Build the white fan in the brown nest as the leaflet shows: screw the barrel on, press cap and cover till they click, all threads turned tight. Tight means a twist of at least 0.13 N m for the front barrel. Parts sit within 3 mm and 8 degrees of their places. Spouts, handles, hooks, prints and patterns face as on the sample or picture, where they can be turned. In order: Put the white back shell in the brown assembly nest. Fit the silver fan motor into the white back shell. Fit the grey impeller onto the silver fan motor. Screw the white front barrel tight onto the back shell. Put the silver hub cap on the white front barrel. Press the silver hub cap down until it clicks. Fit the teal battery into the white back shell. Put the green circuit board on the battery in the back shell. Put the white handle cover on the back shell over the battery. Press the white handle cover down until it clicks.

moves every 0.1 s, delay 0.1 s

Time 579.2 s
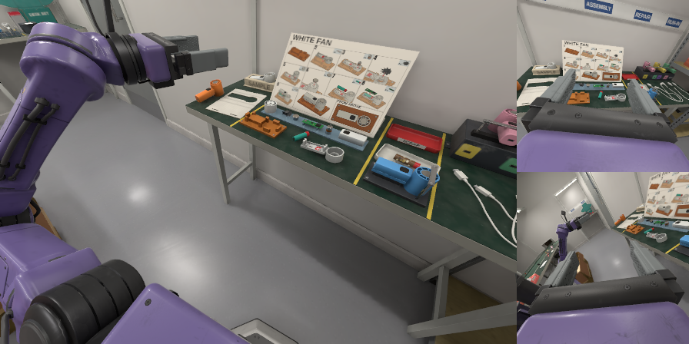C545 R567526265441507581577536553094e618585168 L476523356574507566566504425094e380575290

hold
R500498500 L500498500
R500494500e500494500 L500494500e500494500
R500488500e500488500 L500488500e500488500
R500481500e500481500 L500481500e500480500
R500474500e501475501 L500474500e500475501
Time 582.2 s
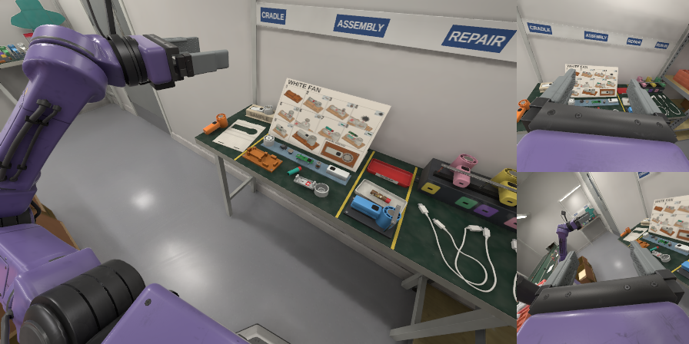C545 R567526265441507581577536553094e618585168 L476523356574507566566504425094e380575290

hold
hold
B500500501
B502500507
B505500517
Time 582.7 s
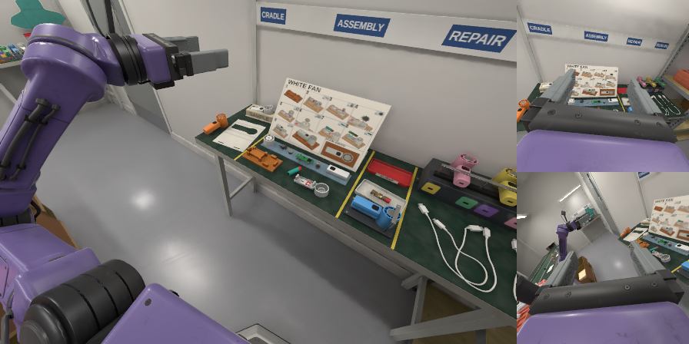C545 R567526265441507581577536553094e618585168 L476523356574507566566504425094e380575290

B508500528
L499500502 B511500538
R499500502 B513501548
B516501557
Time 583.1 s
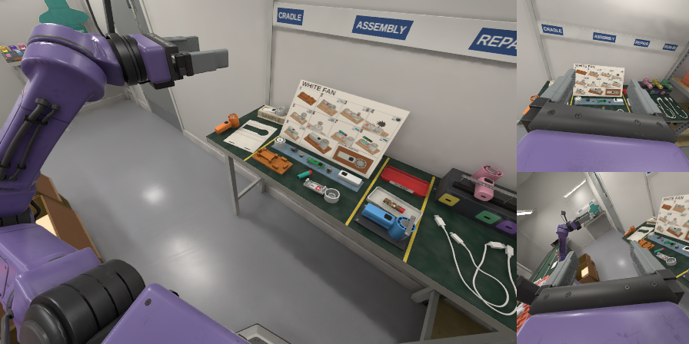C545 R567526265441507581577536553094e618585168 L476523356574507566566504425094e380575290

L498500500 B518501565
R499499501 B520501570
B522502577
B523502582
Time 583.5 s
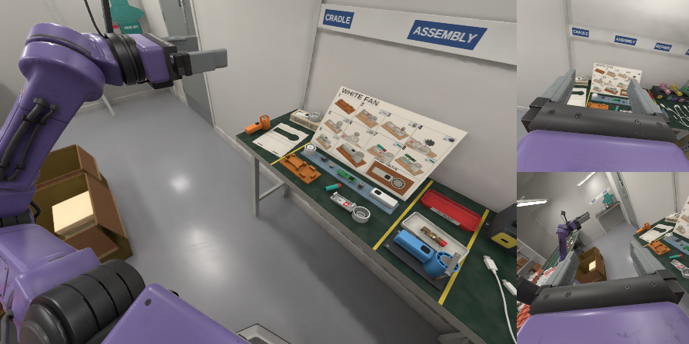C545 R567526265441507581577536553094e618585168 L476523356574507566566504425094e380576290

B524502585
R499500501 B524502586
B525502588
B525502589
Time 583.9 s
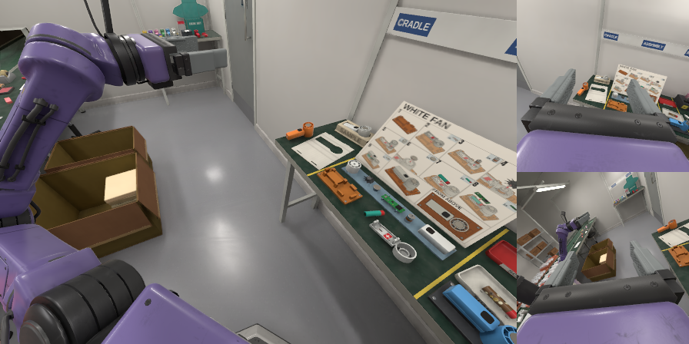C545 R566526265441507581577536553094e618585168 L476523356574507566566504425094e380576290

L499500500 B525502587
B524502584
B522502579
B521502574
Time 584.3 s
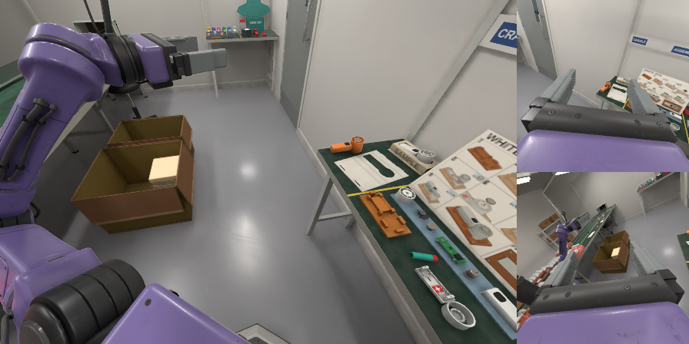C545 R566526265441507581577536553094e618585168 L476523356574507566566504425094e380576289

B519502567
L500499499 B517501559
B514501550
B512501542
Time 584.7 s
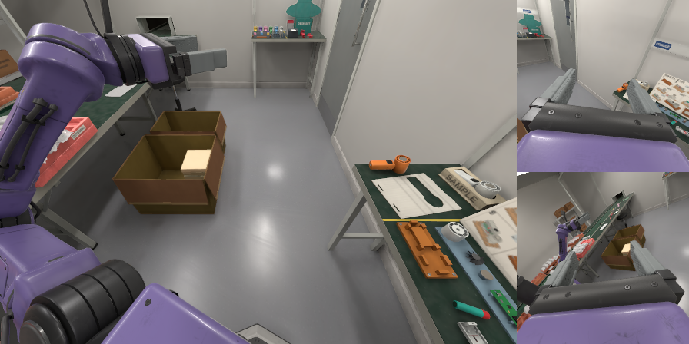C545 R566526265441507581577536553094e618585168 L476523356575507566566504425094e380576289

L501499499 B509501534
R500500498 B506501523
L501500499 B503501512
R501500497 B502501501
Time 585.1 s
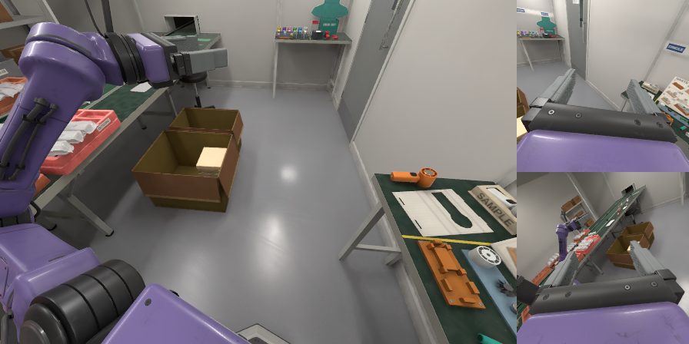C545 R567526265441507581577536553094e618585167 L476523356574507566566504425094e380575289

B503501491
B505501480
R501500501 L502500501 B508500469
B512500458
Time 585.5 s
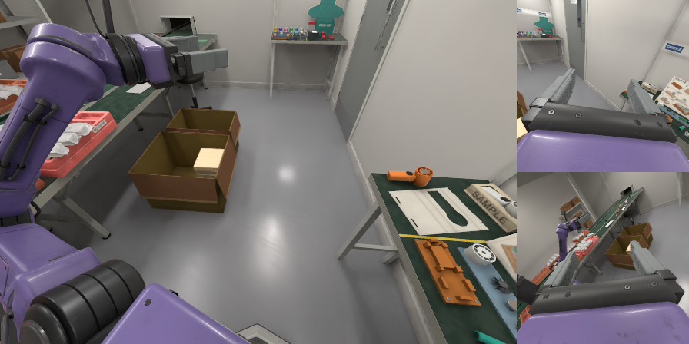C545 R567526265441507581577536553094e618585168 L476523356574507566566504425094e381575290

R501500501 L503500501 B515500449
B517500440
R502500500 B518499432
L502500500 B520499424
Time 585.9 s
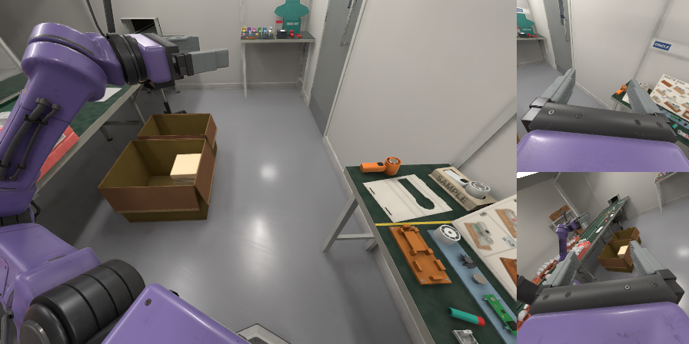C545 R567526265441507581577536553094e618585168 L477523356574507566566504425094e381575290

B522499418
B524498413
B525498409
R501500500 B526498406
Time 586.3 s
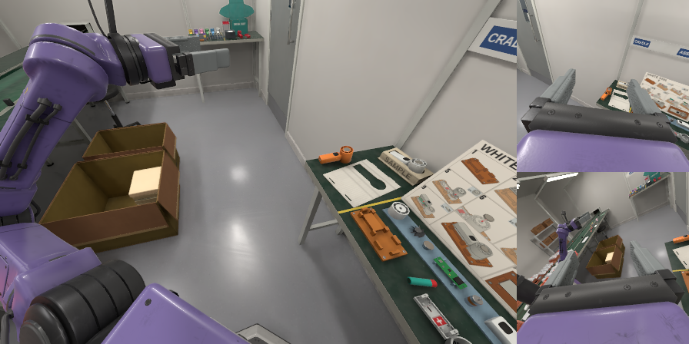C545 R567526265441507581577536553094e618585168 L477523356575507566566504425094e381575290

B526498407
B526498406
B525498408
B524498411
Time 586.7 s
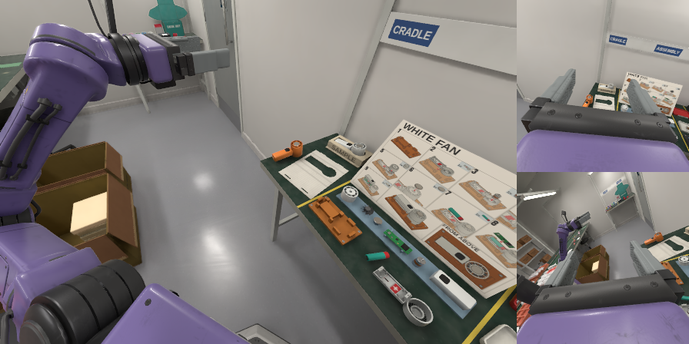C545 R567526264441507581577536553094e618585168 L477523356575507566566504425094e381575290

L500499499 B523498416
B522498422
B520498429
B517498437
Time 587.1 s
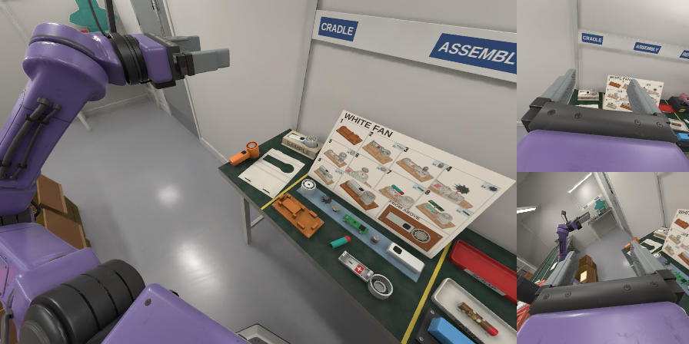C545 R567526264441507581577536553094e618585167 L477523356574507566566504425094e380575290

R499500500 B515499446
B513499457
L498500499 B510499467
L498500500 B507499476
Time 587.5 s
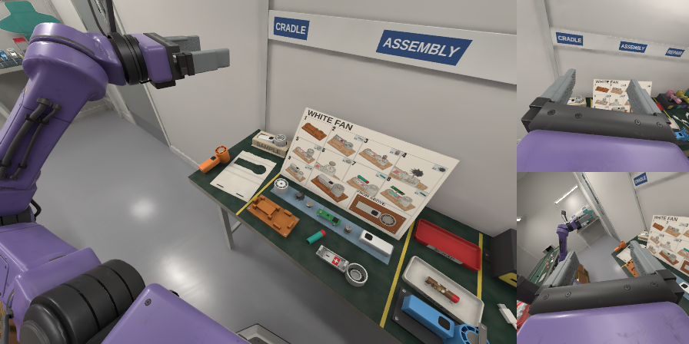C545 R567526265441507581577536553094e618585168 L477523356574507566566504425094e380575290

B504499487
L497499498
hold
hold
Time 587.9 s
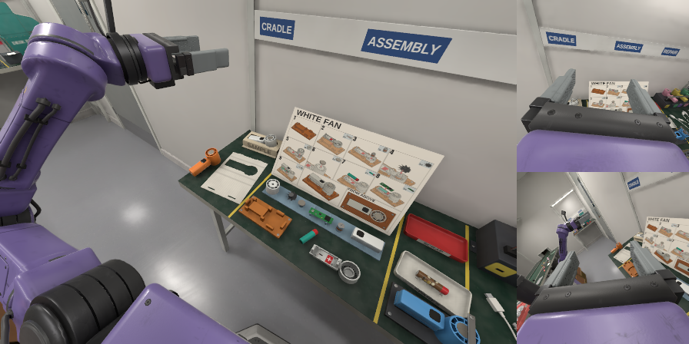C545 R567526265441507581577536553094e618585168 L476523356574507566566504425094e380575290

R499500500
R500500501
hold
hold
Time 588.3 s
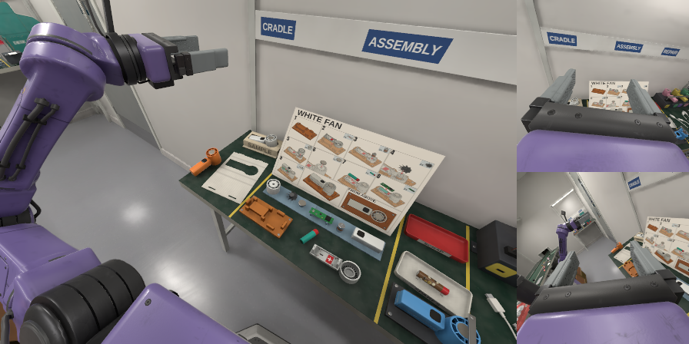C545 R567526265441507581577536553094e618585168 L476523356574507566566504425094e380575290

L500500500
hold
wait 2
L501500500 B500500500
L505501498497502498500
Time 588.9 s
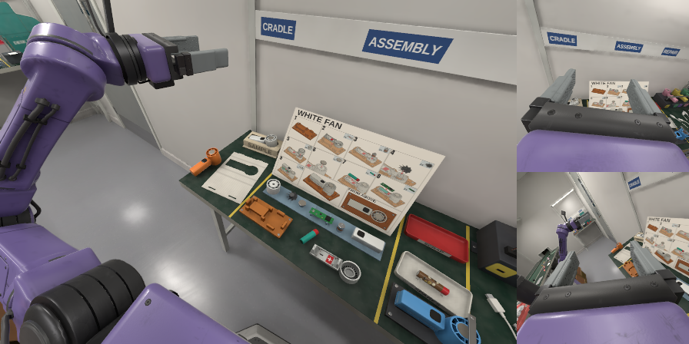C545 R567526265441507581577536553094e618585168 L476523356574507566566504425094e380575290

L512504496493505496500
L522508493487509493500
L532511489481513489500
L541513485473516485500
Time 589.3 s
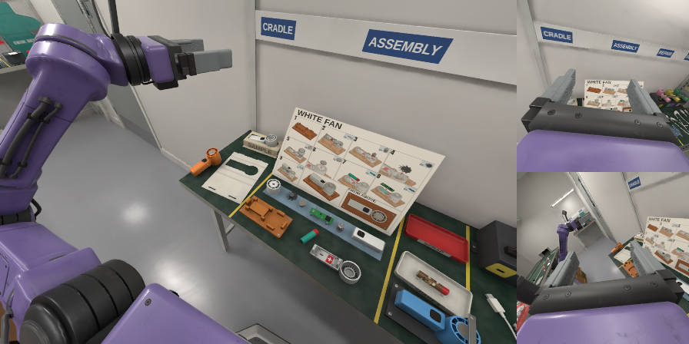C545 R567526265441507581577536553094e618585168 L481524355579509561562494421094e381573291

L548515481465519482500
L553514479457521479500
L556514478449521476500
L558513480440521474500e515482523
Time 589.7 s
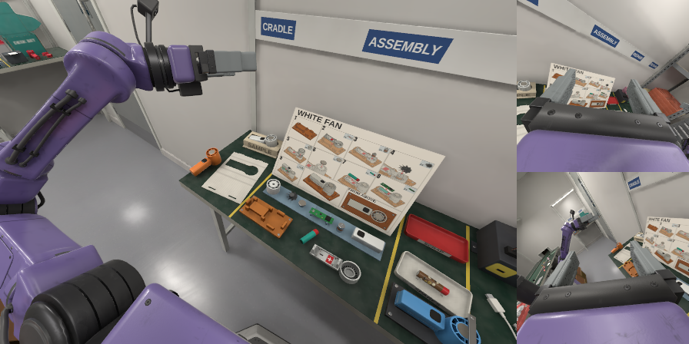C545 R567526265441507581577536553094e618585168 L496529349592511538539451422094e384568296

L557512485431519472500e520486527
L557513494422516472500
L556517505414512473500
L555525517407508475500
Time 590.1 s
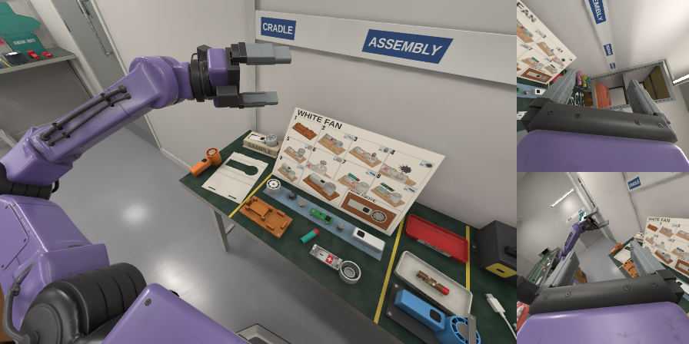C545 R567526265441507581577536553094e618585168 L515533344599500513502402479094e391563306

L554539529402503478500
L553558537397498481500
L552582540393493486500
L549606535391489491500e541525531
